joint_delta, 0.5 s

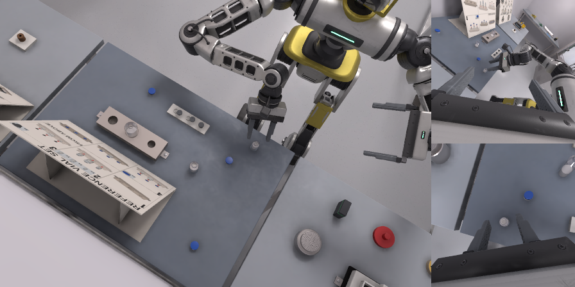R joints 62 40 -68 130 -134 90 60, 420 -87 86, 51 18 -84, 34 -94 0, 50. L joints 58 48 -15 109 -62 88 0, 392 151 340, 8 -89 -45, -89 -26 36, 110. Torso joints 382. Base. Camera 920 -131 1088, -38 -6 -92, -43 89 12

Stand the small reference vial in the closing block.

R482495483485469478493494 L500500500499500500500500
